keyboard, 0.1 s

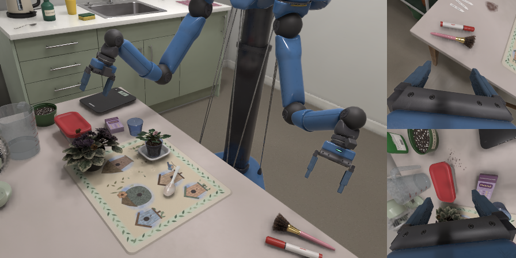R -377 577 1170, -37 88 -30, 68 47 56, 94. L 449 652 748, -38 78 -49, -87 -11 49, 94. Camera 760, 3 54 84, 100 -5 0

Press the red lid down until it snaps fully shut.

R> r1
